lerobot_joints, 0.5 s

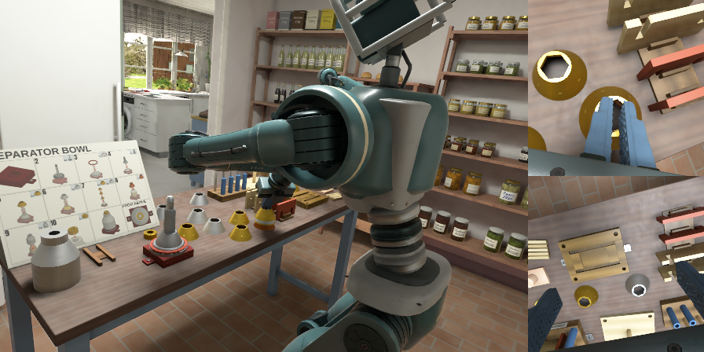R joints 98 73 -77 114 -79 108 -137, 381 -340 284, 0 0 -100, 0 100 0, 110. L joints 74 10 -102 114 -146 77 83, 380 -84 74, 50 -28 -82, -50 -87 0, 9. Torso joints 350. Base. Camera -257 727 470, 61 -74 -28, -75 -65 10
{"right_j1.pos": 98.0, "right_j2.pos": 72.8, "right_j3.pos": -76.9, "right_j4.pos": 113.6, "right_j5.pos": -79.2, "right_j6.pos": 107.8, "right_j7.pos": -137.1, "right_grip.pos": 100, "left_j1.pos": 73.9, "left_j2.pos": 10.1, "left_j3.pos": -102.0, "left_j4.pos": 114.0, "left_j5.pos": -145.5, "left_j6.pos": 77.3, "left_j7.pos": 83.1, "left_grip.pos": 8, "t1.pos": 350.2, "forward.pos": 0.0, "left.pos": 0.0, "turn_left.pos": 0.0}

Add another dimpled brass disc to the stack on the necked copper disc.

{"right_j1.pos": 97.9, "right_j2.pos": 72.8, "right_j3.pos": -76.9, "right_j4.pos": 113.7, "right_j5.pos": -79.2, "right_j6.pos": 107.8, "right_j7.pos": -137.1, "right_grip.pos": 100, "left_j1.pos": 73.3, "left_j2.pos": 10.2, "left_j3.pos": -102.7, "left_j4.pos": 113.9, "left_j5.pos": -146.8, "left_j6.pos": 76.8, "left_j7.pos": 83.0, "left_grip.pos": 3, "t1.pos": 350.2, "forward.pos": 0.1, "left.pos": 0.0, "turn_left.pos": 0.0}
